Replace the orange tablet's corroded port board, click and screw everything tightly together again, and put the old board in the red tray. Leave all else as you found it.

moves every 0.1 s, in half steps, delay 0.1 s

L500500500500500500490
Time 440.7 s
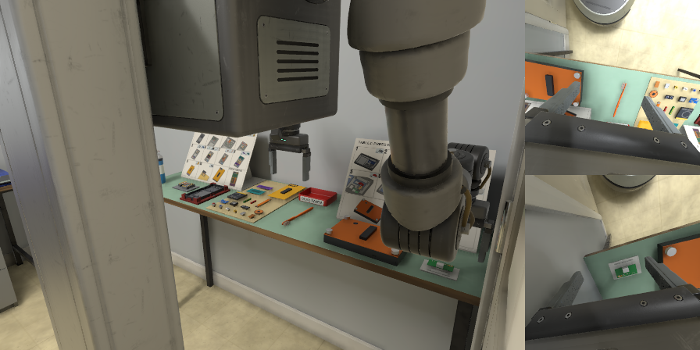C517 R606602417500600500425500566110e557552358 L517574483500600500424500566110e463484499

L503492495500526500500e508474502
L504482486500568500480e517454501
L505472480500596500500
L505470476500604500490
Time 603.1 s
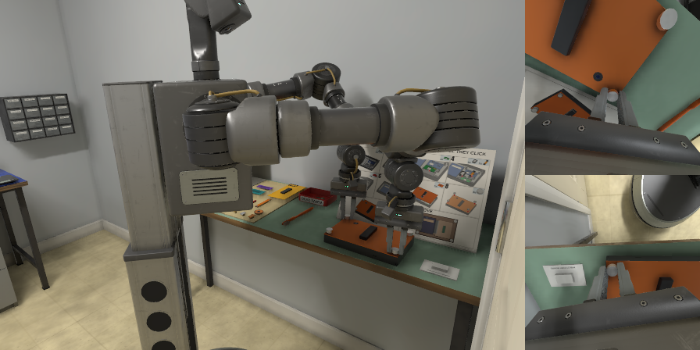C517 R584616441500600500421500562018e575522386 L566616496500600500416500554018e553508542

hold
R498500501500504500500 L498500499500504500500
R498502499500492500500 L498500499500492500500
R500500500500450500500 L500500500500450500500
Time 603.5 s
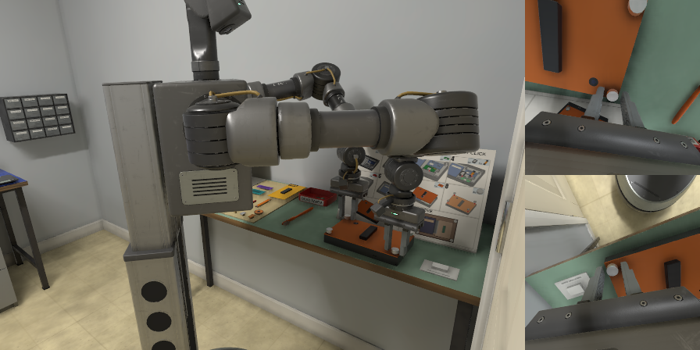C517 R584616441500600500428500570030e575523386 L566616495500600500422500562030e553508541

R500500500500404500500e500474508 L500500500500404500500
R500500500500382500500 L501500502500382500500
R500498500500380500500 L498500501500380500500
R500500500500380500500 L500500500500380500500
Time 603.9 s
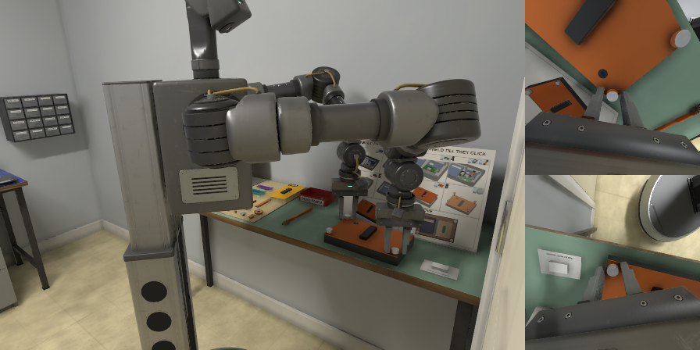C517 R584616441500600500400500499030e575518388 L566616496500600500401500489030e552512545

R500498500500378500500e498472513 L500500500500380500500
R500500500500376500500 L500500500500376500500
R500498500500380500500 L498500501500378500500
R498498501500380500500e496468514 L500500500502378499500
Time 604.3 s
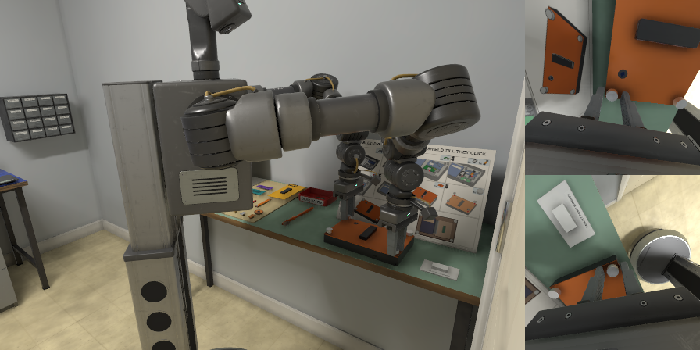C517 R584616441500600500439500421030e574513391 L566616496500600499447499415030e552517547

R500500500502380499500 L500500500500380500500
R500500500500378500500 L499500498500378500500e499514504
R500500500500378500500e498488507 L500500500501378502500
R500498500500378500500e500500500 L500500500501378502500
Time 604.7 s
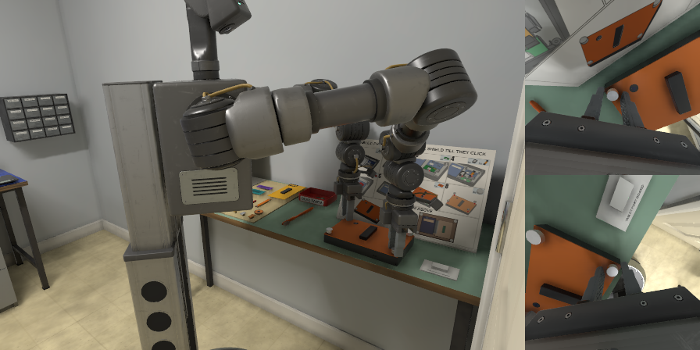C517 R584616441500600500523500403030e573508394 L566616495500600499532500405030e552521548

R499500498500378500500e501504496 L500500500500378500500e500504500
R500500500500378500500e499498498 L499500498500378500500e503494497
R500500500500378500500e500498500 L500500500500378500500
R500498500500378500500e501500496 L500498500500378500500e498500501
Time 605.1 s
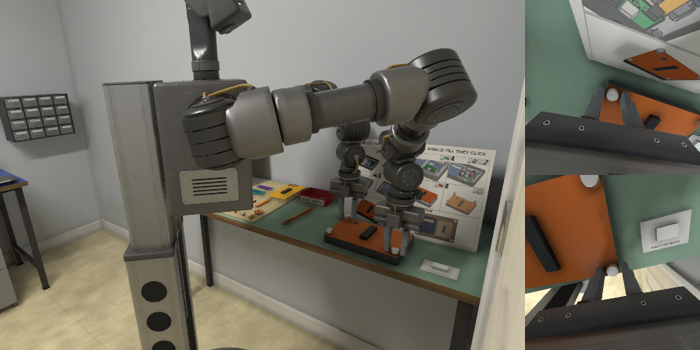C517 R584616441500600500591500458030e574508394 L566616495500600500594500467030e552522549

R500500500500380500500 L500500500500380500500e501494498
R500500500500378500500e500500500 L498500501501378502500
R500498500500378500500 L500500500501378502500e501506502
R500500500500378500500e500506494 L500500500500378500500e503496497
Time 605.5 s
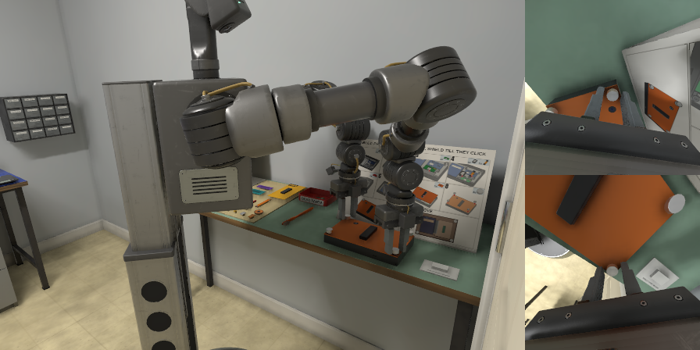C517 R584616441500600500590500543030e573507394 L566616496500600500585500552030e552522549

R500498500500384500470 L500498500500386500470
R499502498501428502500 L499500498500428500500
R500500500 L500500500500472500500
R498500501500496500500
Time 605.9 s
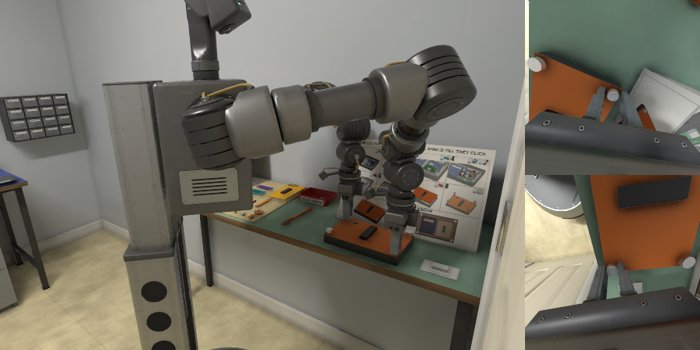C517 R584616441500600500554500584018e573507394 L566616496500600500545500589019e552522549

hold
hold
R500500500500510500500 L498500501500510500500
R498500501500550500500 L498500501500550500500e501486498
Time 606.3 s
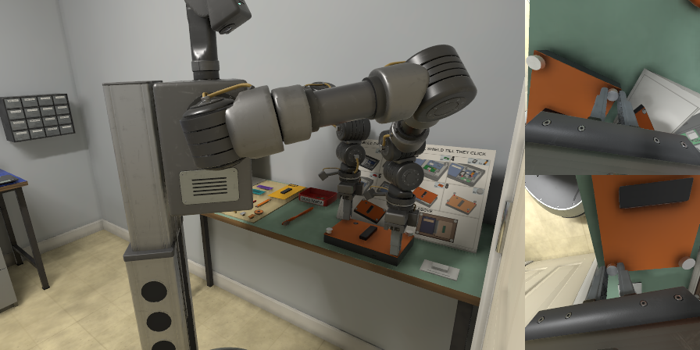C517 R584616441500600500556500583018e573507394 L566616496500600500547500588018e552522549

R498500501500594500500 L498500501500594500500
R500500500500618500500 L498500501500618500500
R501500502500624500500 L498500501500622500500e502480491
R501500502500622500500 L498500501500622500500
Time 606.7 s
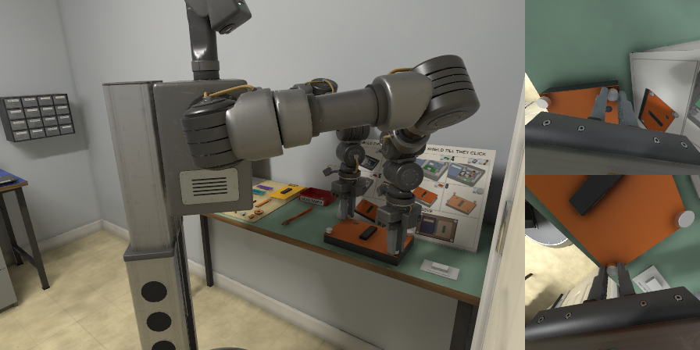C517 R584616441500600500598500520018e574512391 L566616495500600500595500530018e552518548

R501500502500622500500 L500500500500622500500
R501500502502622499500 L500500500500624500500e502478487
R501500502502622499500 L500500500500622500500
R501500502500622500500 L500500500500620500500
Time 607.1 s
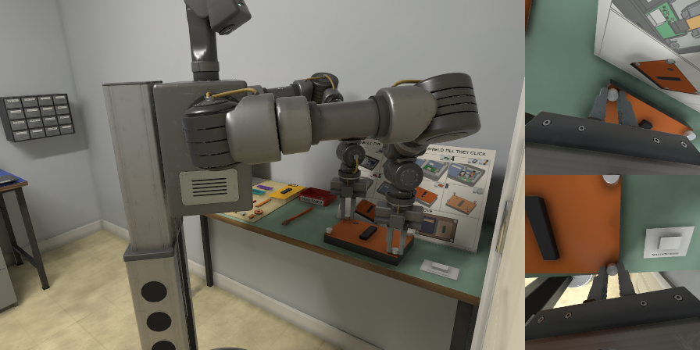C517 R584616441500600500577500436018e575518388 L566616495500600500583500444018e552514545

R501500502500622500500 L500500500500622500500e502478487
R501500502500620500500e501512496 L500500500500622500500
R501500502499624498500e502502499 L500500500499624498500
R502500501499622498500e501498502 L500500500499622498500
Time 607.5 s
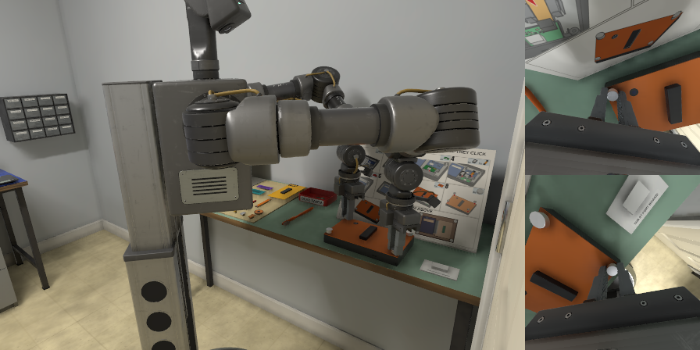C517 R584616441500600500497500400018e575522387 L566616496500600500507500400018e553509543

R502500499500620500500e500496500 L500500500500620500500
R502500499500622500500e500500500 L500500500500622500500e501494496
R502500499500624500500e500498500 L500500500500624500500
R500500500500622500500e500502500 L500500500500622500500e499504504
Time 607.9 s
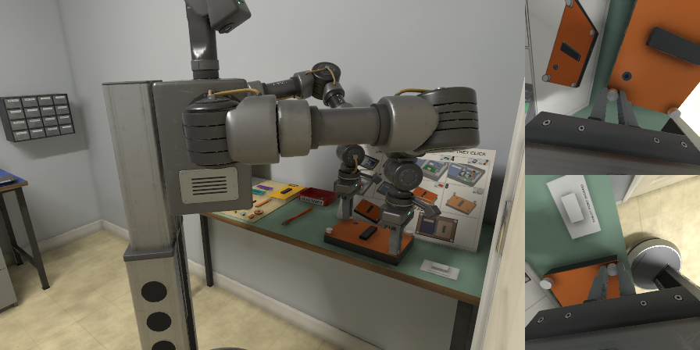C517 R584616441500600500421500439018e575522386 L566616496500600500427500431018e553507541

R500500500500624500500e501496502 L500500500500624500500e500506506
R500500500500622500500e500500500 L500500500500620500500
R500500500500620500500e501496502 L499500498500620500500e500498500
R499500498500620500500e500500500 L499498498500622500500e499504504
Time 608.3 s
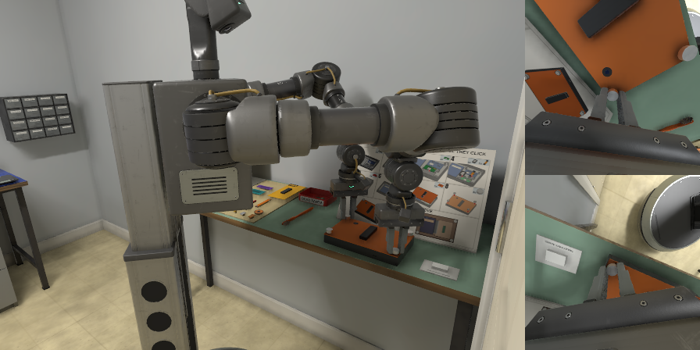C517 R584616441500600500403500524018e575521387 L566616496500600500401500514018e553507541

R499500498500622500500e500498500 L499498498500624500500e499502504
R500500500500624500500e500500500 L499498498500622500500e501482487
R498500501500614500500 L499498498498614501500
R498500501500572500500 L500498500498572501500
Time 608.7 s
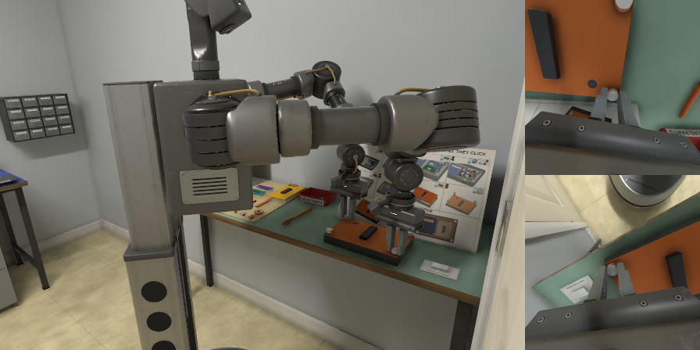C517 R584616441500600500456500590018e575522386 L566616496500600500447500585018e553505540

R498500501500528500500 L498498501500528500500
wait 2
L500498500500500500500
hold
R498500501500500500512 L498498501500500500512
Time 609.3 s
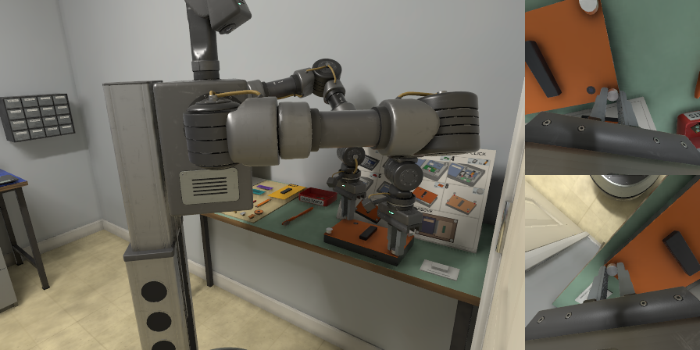C517 R584616441500600500467500594018e575523386 L566616496500600500458500591018e553505539

hold
hold
R500498500
L500500500
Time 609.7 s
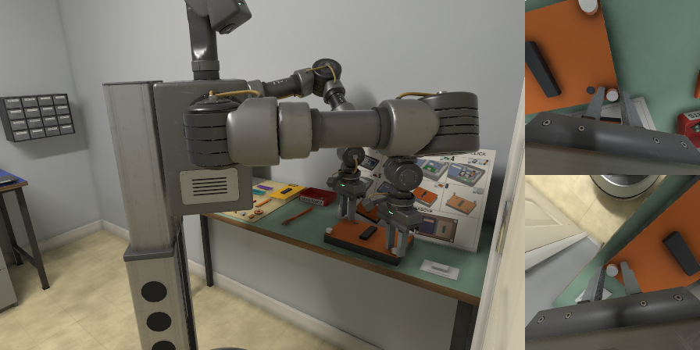C517 R584616441500600500467500594030e575523386 L566616496500600500458500591030e553504539

hold
R500500500500474500500 L499500498500474500500
R500500500500426500500e500482506 L499500498500426500500
R500500500500392500500 L500500500500392500500
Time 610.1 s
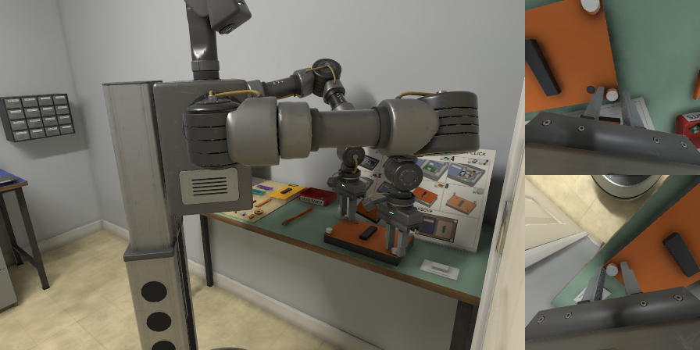C517 R584616441500600500454500589030e575522387 L566616495500600500445500584030e553506540

R500500500500380500500 L501500502500380500500
R500500500500376500500e499470511 L499500502500376500500e499520511
R500498500500378500500 L500500500500378500500
R500498500500378500500 L499500498500378500500
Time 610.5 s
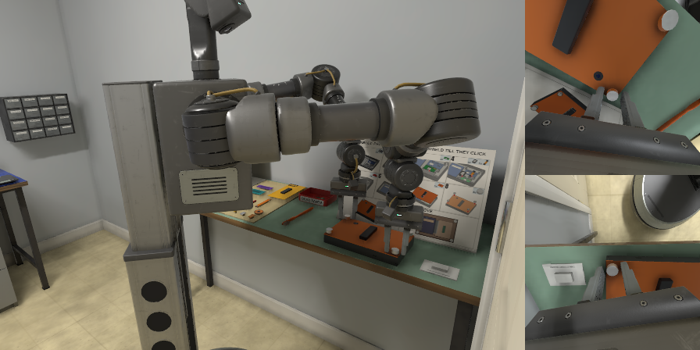C517 R584616441500600500402500521030e575516389 L566616496500600500401500512030e552510543

R500500500500378500500e497470511 L500500500500378500500
R499500498500378500500 L501500502500378500500
R500498500500378500500 L498500501500378500500e499516504
R498500501500378500500 L500500500500378500500
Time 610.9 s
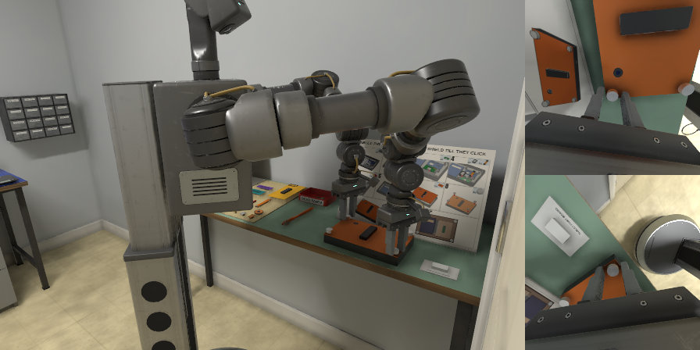C517 R584616441500600500422500437030e574510392 L566616496500600499429500430030e552514546

R500498500500378500500e498488507 L500500500500378500500
R499500498500378500500 L500500500500378500500
R500500500500378500500e500498500 L500500500501378502500
R500500500500378500500 L500500500501378502500
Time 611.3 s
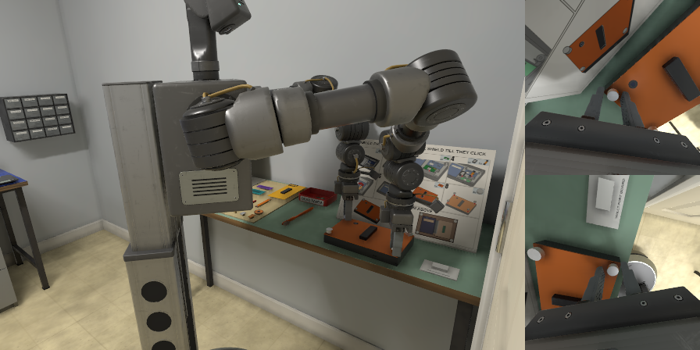C517 R584616441500600500501500400030e574508394 L566616496500600500510500401030e552519548

R500500500500378500500e501500496 L500500500500378500500
R500498500502378499500 L498500499500378500500
R500500500500378500500e501502496 L500500500500378500500e500504500
R500500500500378500500e501504498 L500500500501378502500e500488494
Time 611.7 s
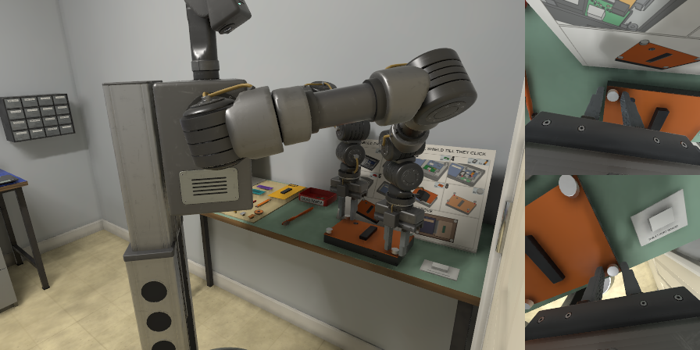C517 R584616441500600500579500438030e573508394 L566616496500600499584500446030e551522549

R500500500500378500500e500502500 L500500500501378502500
R500500500500378500500e500498500 L499500498500378500500e498504501
R500500500500380500500e500498500 L500500500500378500500e499494498
R500500500500378500500e501502496 L500498500500376500500
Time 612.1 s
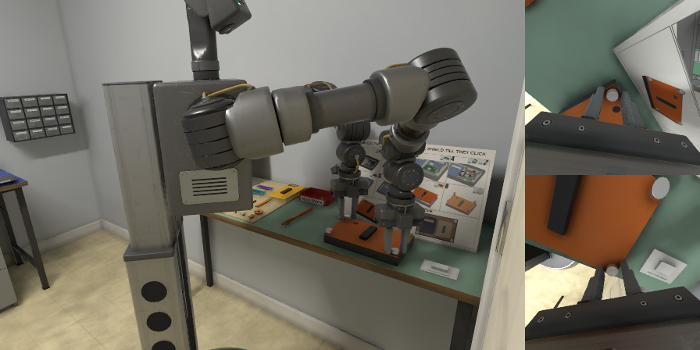C517 R584616441500600500598500522030e574508394 L566616496500600500595500532030e552521549

R500500500500376500500 L500498500501378502500
R500500500500404500470 L498500501501406502470
R500498500500452500500 L498502501500452500500
hold
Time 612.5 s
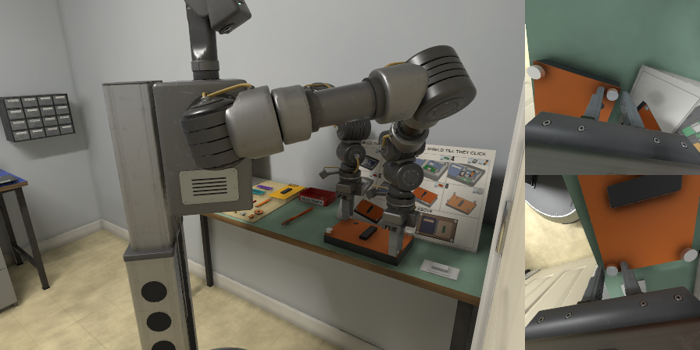C517 R584616441500600500555500583030e573506395 L566616496500600500547500588030e551524549

L500498500500498500500
R500500500500500500500
hold
R500500500500526500500 L500498500500528500500e501488496
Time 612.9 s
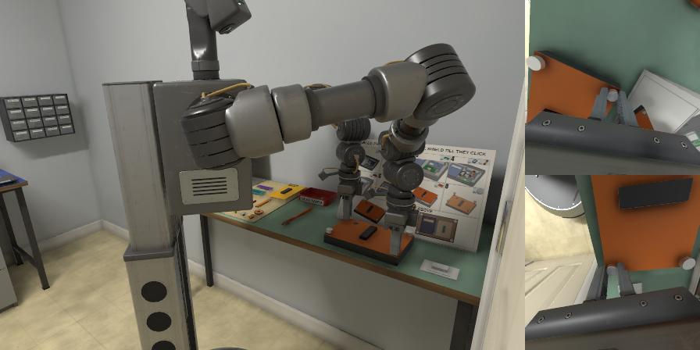C517 R584616441500600500554500584018e573506395 L566616496500600500545500589018e551524550

R500500500500574500500 L500498500500576500500
R500500500500610500500 L500498500500610500500
R500500500500622500500 L500498500500620500500e502480493
R500500500500622500500 L500498500500622500500
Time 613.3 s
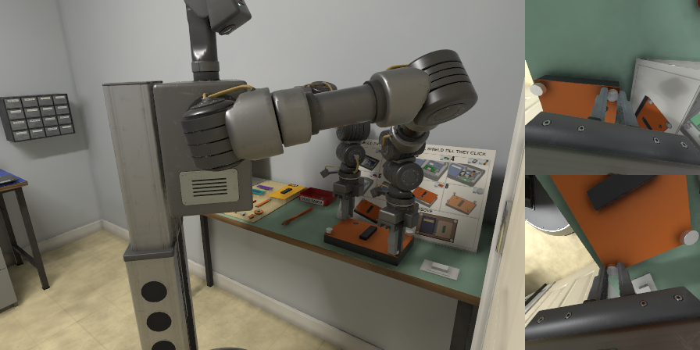C517 R584616441500600500591500541018e574511392 L566616496500600500587500550018e552520548

R500500500500620500500 L499498498499620498500
R500500500500622500500 L499498498499622498500e502478491
R500500500500622500500 L499498498500622500500
R500500500502622499500 L499498498500622500500
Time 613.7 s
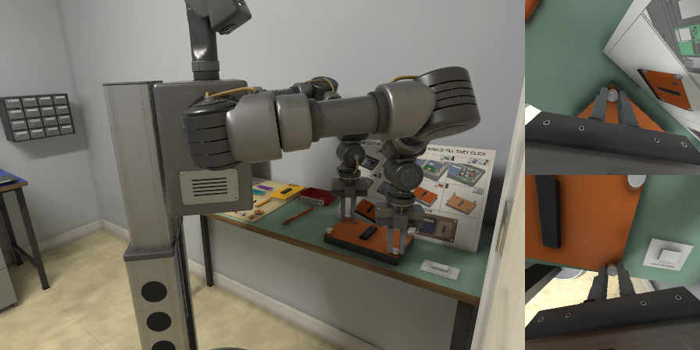C517 R584616441500600500589500455018e575517388 L566616496500600500593500464018e552516546

R500500500502624499500 L500498500500624500500e502476491
R500500500500620500500 L500498500500622500500
R500500500500622500500e499508498 L500498500500622500500
R500500500500622500500e500500500 L498498501500620500500e501474487
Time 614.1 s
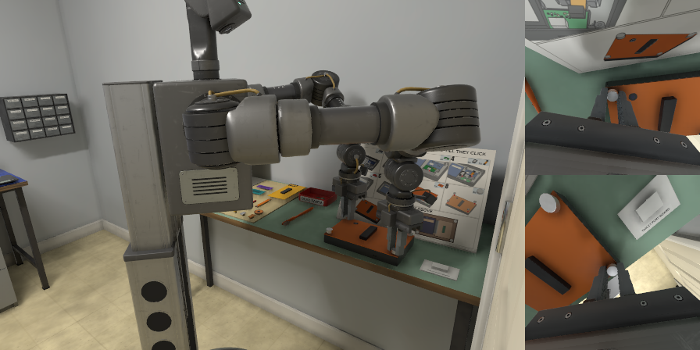C517 R584616441500600500520500402018e575522387 L566616496500600500529500404018e552512544

R500500500500620500500e500498500 L498498501500620500500
R500500500500622500500e502498499 L500498500500622500500
R500500500500622500500e500500500 L500498500500622500500
R500498500500622500500e500498500 L500498500500624500500e499498504
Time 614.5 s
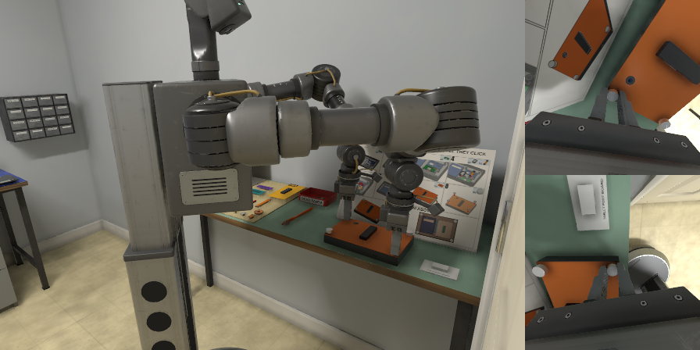C517 R584616441500600500436500423018e575521387 L566616495500600500444500417018e553507541

R500498500500620500500 L500498500498622501500
R498498501500622500500e501498502 L500498500498620501500e499498502
R498498501500622500500e501496502 L500498500500620500500e500500500
R498498501500622500500e501494502 L500498500500622500500
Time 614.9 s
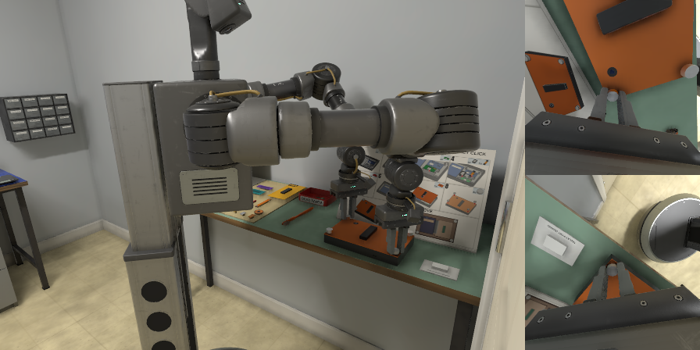C517 R584616441500600500400500502018e575522386 L566616495500600500400500492018e553508541

R498498501500620500500e500500500 L500498500500622500500e500500500
R498498501500620500500e500500500 L500498500500622500500
R500498500500622500500e498502501 L498498501498622501500
R500498500500596500512 L498498501500594500512e500490494
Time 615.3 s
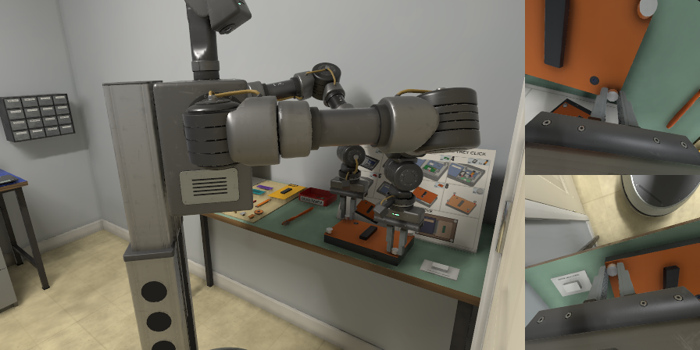C517 R584616441500600500439500579018e575522386 L566616496500600500432500573018e553506540

R500498500500548500500 L500498500500546500500
hold
L500498500500502500500
hold
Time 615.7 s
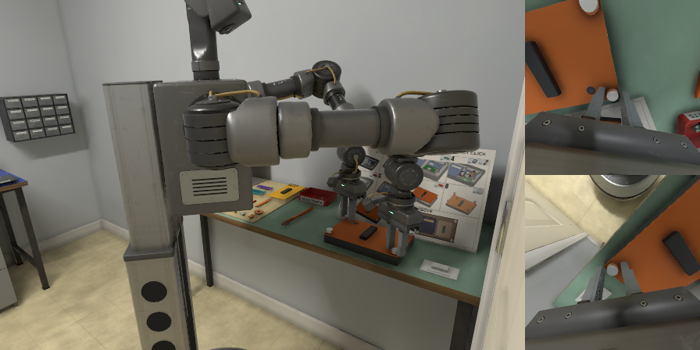C517 R584616441500600500468500595030e575523386 L566616496500600500458500591030e553506540

hold
R500500500500474500500 L498500499500472500500
R498500501500426500500e501482504 L498500499500424500500
R498500501500390500500 L498500501500390500500
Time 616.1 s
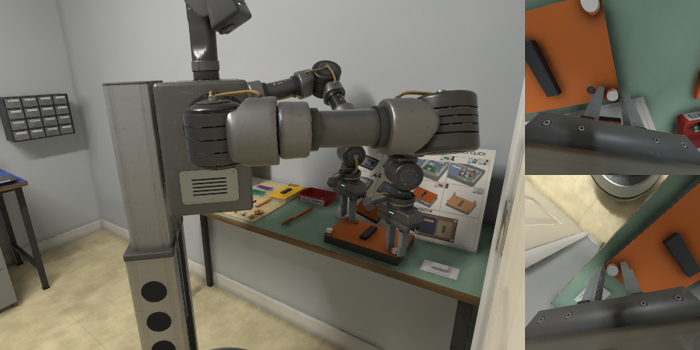C517 R584616441500600500454500589030e575521387 L566616495500600500446500584030e553507541

R500500500500380500500e499470511 L501500502500380500500
R500500500500380500500 L501500502500380500500
R500498500500378500500 L500500500500380500500
R500500500500376500500e498474513 L500500500500378500500
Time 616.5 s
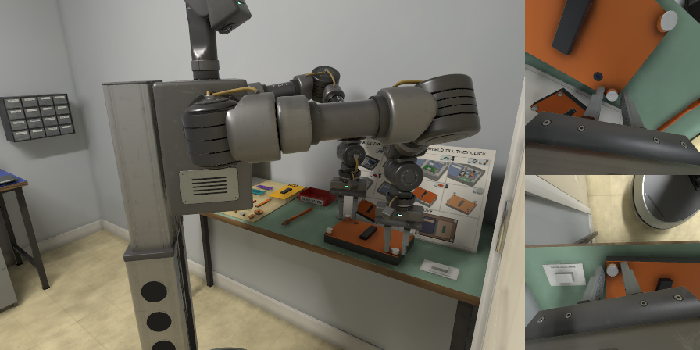C517 R584616441500600500402500522030e575516389 L566616496500600500401500512030e552512545

R500498500500378500500 L499500498500376500500
R500498500500378500500 L500500500500378500500e498514509
R500500500500378500500e495470518 L500500500502378499500
R499500498500378500500 L500498500502376499500
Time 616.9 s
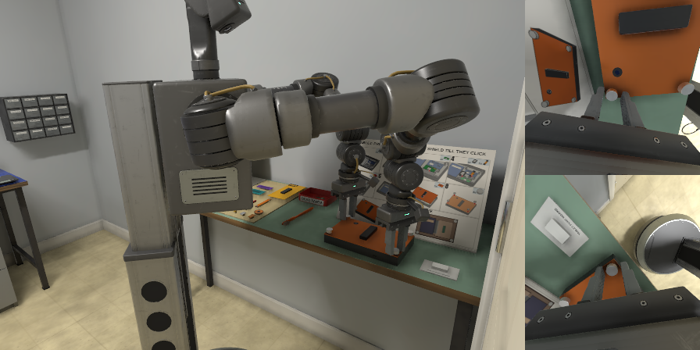C517 R584616441500600500423500437030e574510392 L566616496500600500429499430030e552516546

R500498500500380500500e499490502 L500500500500378500500
R500500500500378500500 L500500500500378500500
R500500500500378500500e500500500 L500500500500380500500
R500498500500378500500e501502496 L500500500500378500500
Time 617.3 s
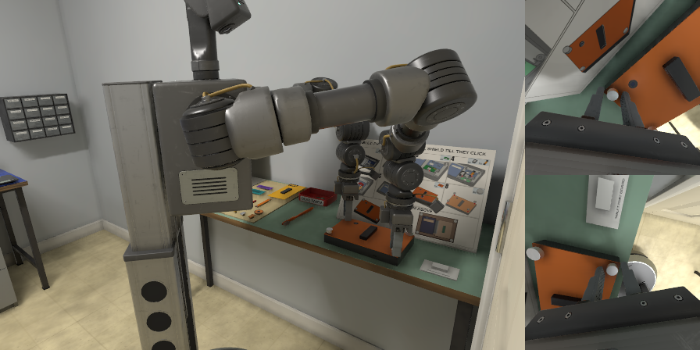C517 R584616441500600500501500400030e573508394 L566616496500600500511500401030e552520548

R500500500500378500500e501504496 L498500501500378500500e499514504
R500500500500378500500 L499500498500378500500e501494498
R500500500500378500500e499498504 L499500498501378502500
R500498500500378500500e502504491 L500498500500378500500
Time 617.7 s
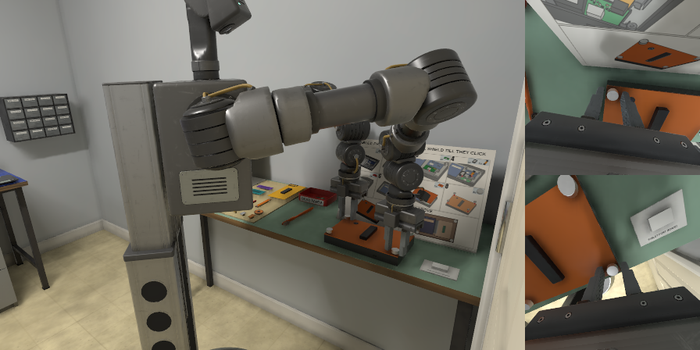C517 R584616441500600499579500438030e573507394 L566616495500600500584500446030e552521548

R500500500501378502500 L500500500500378500500e501500502
R500500500500378500500e500500500 L498500501500378500500e501492498
R500500500500378500500 L498500501500378500500
R498500499500376500500e500504494 L500500500500376500500e502502499
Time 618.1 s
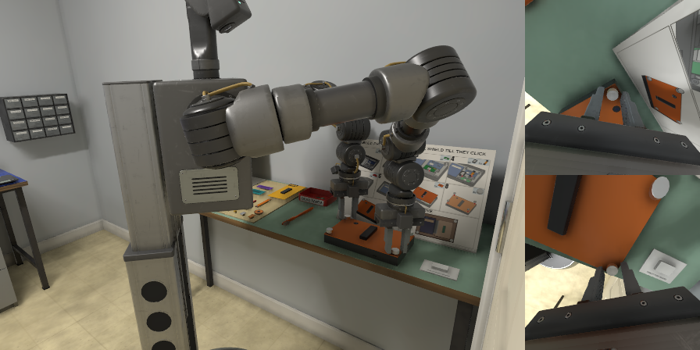C517 R584616441500600500597500523030e573508394 L566616496500600500595500532030e552522549

R500498500500380500500e501504496 L500500500501380502500e501490498
R500500500500404500500e498492507 L500500500501404502500
R500500500500452500500 L499498498500452500500
R498500501500488500500
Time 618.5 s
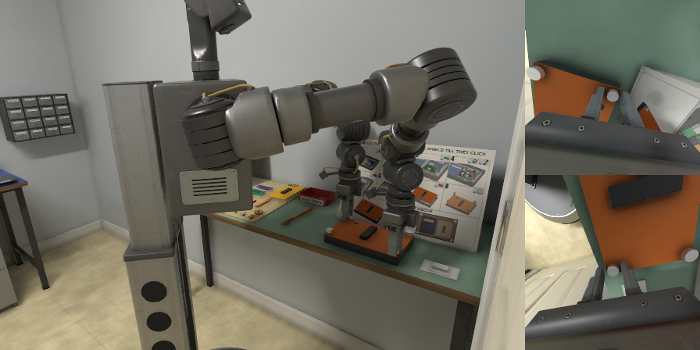C517 R584616441501600500555500583030e573506395 L566616495500600500547500588030e552521548

R498500501
L500500500500500500500
hold
hold
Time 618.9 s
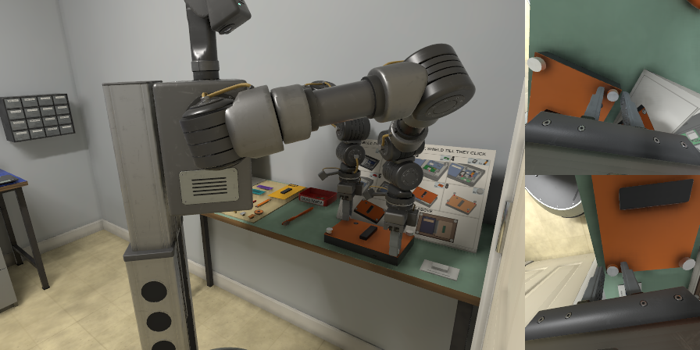C517 R584616441500600500554500584030e573506395 L566616496500600500545500589030e552521548

R500500500500500500470 L500500500500500500470
hold
hold
hold
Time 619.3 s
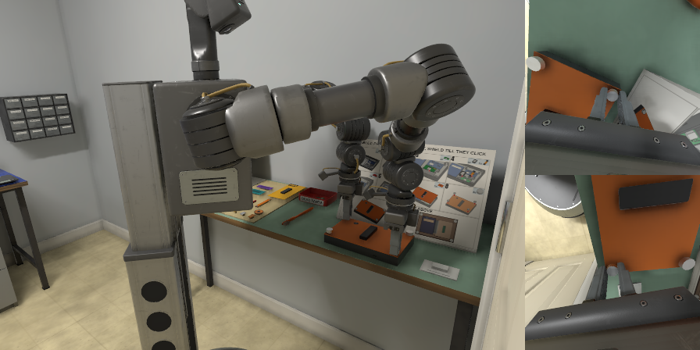C517 R584616441500600500554500584019e573506395 L566616496500600500545500589018e552521548

hold
hold
R500500500500526500500 L499500498498528501500
R500500500500574500500 L499500498498574501500
R500500500500608500500 L499500498498608501500e501478498
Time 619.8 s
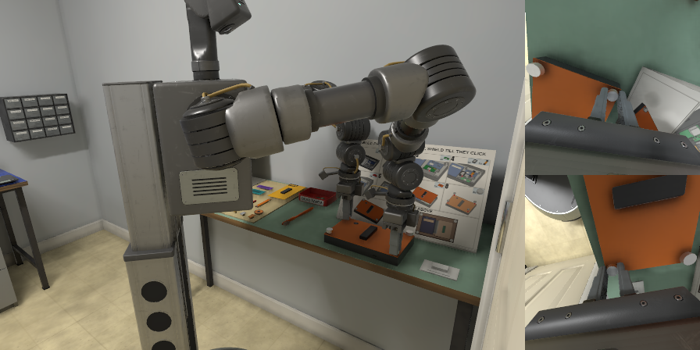C517 R584616441500600500573500569018e574508393 L566616496500600500566500575018e552521548

R499500498500620500500 L499500498500620500500
R499500498500624500500 L499500498500622500500
R499500498500624500500 L499500498500624500500
R500500500500622500500 L499500498500622500500e502478491
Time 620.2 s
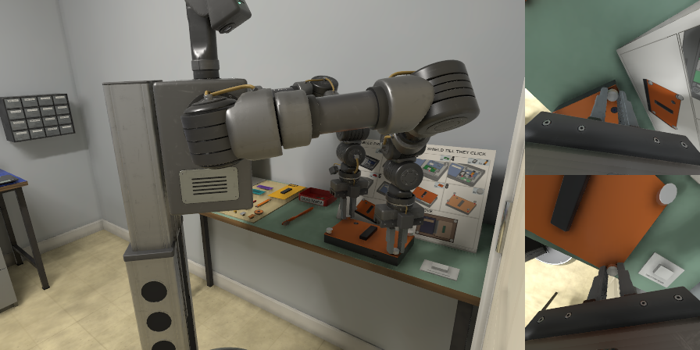C517 R584616441500600500599500486018e575514390 L566616496500600500600500496018e552517547

R499500498502620499500e502522485 L499500498500622500500
R499500498502620499500 L499500498500622500500
R498500501500622500500 L498500499500622500500
R498500501500624500500 L498500499500622500500e501482489
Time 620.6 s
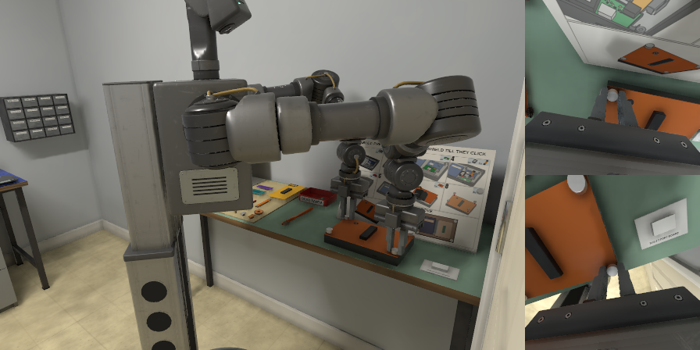C517 R584616441500600500552500414018e575519387 L566616496500600500560500420018e553512544

R498500501500622500500e501518496 L498500499500622500500
R498500501500622500500e502502499 L498498499500622500500
R498500501500622500500e501498502 L498498499500624500500
R498500501500622500500e500496500 L498498499500622500500e499494498
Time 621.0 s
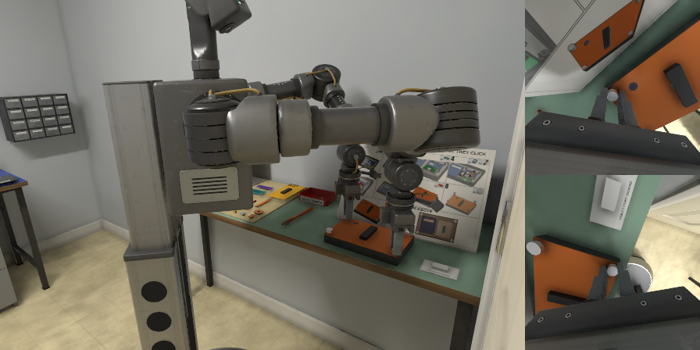C517 R584616441500600500465500406018e575521387 L566616495500600500475500403018e553508541

R498500501500622500500 L498498501500622500500
R498500501500620500500e500500500 L498498501500620500500
R498500501502624499500 L498498501500624500500e499500504
R498500501502624499500e500496500 L498498501500624500500e500508506
